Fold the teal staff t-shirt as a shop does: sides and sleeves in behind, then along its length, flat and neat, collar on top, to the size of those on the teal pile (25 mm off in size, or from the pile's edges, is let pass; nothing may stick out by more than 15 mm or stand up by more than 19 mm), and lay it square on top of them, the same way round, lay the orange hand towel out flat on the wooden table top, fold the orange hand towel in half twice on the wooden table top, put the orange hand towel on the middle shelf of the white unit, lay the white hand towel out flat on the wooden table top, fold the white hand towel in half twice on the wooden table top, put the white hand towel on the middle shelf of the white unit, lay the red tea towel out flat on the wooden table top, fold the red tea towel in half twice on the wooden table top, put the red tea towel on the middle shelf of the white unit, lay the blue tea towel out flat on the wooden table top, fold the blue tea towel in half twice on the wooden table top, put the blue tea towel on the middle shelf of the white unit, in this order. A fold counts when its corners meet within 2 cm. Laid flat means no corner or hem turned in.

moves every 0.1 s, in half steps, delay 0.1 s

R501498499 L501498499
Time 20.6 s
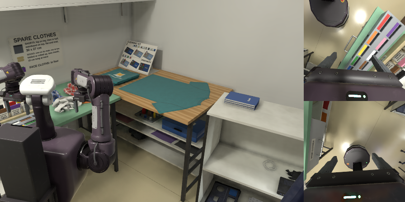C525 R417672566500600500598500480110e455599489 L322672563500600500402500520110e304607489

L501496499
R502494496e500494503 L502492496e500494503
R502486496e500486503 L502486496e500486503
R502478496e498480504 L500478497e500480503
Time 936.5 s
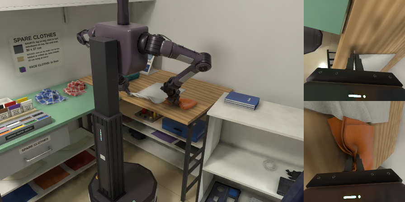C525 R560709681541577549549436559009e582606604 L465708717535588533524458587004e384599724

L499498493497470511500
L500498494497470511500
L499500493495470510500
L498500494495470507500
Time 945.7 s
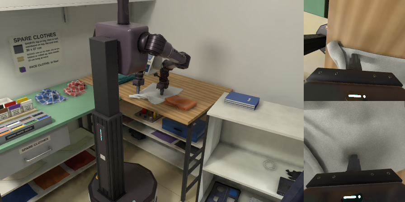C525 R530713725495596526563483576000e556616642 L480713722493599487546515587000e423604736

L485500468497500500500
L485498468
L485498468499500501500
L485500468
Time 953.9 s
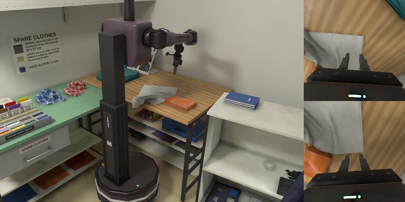C525 R557679754489599502520500598031e572588682 L500679765510599498521500598030e422592777

R499544496e493542507 L500542497e506540500
R500540497e493538507 L500540497e506538500
R500532497e494534505 L499532499e504534502
R499532496e496536504 L499532499e504536502
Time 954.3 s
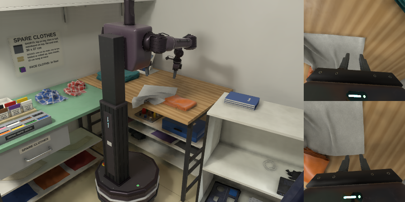C525 R557688754489599502520500598031e572597682 L500688766510599498521500598030e422600777

R499534496e496540504 L500534497e506538500
R500534497e494538505 L500534497e506536500
R500532497e494536505 L500532497e506534500
R499530496e496532504 L500530497e504534502
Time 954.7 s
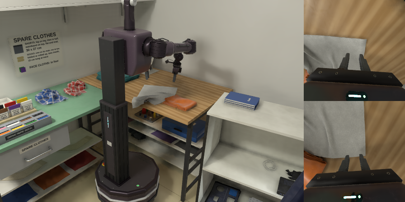C525 R556696754489599502520500598031e572605682 L500697766510599498521500598030e423608777

R499524496e498532504 L500524497e504534502
R500512497e498522504 Le503522500
L500500497
R500496497
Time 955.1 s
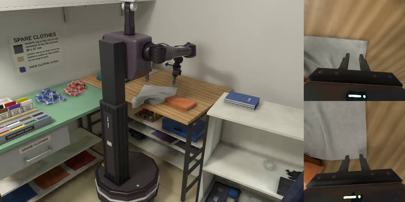C525 R557699754489599502521500598031e572609682 L500699766510599498520500598030e422612777

hold
hold
R499512499 L499510501
R496524501e486506515 L497522503
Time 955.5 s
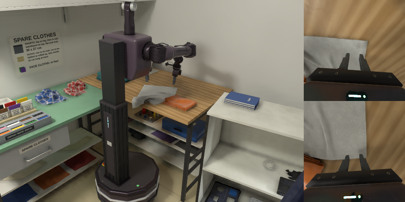C525 R556701754489599502520500598031e572609682 L500701766510599498521500598030e422613777

R494534502e483508517 L496532504
R496538504e480514520 L494538505
R497538500 L497538503
R499532499 L500532500
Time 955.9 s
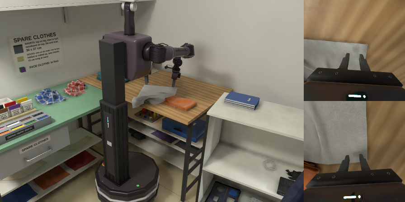C525 R555708755489599502520500598031e569612685 L499708767510599498520500598030e422616776

R502528496 L500526497
R500524497 L500522497
R499516496 L499516496
R500508497 L500510497
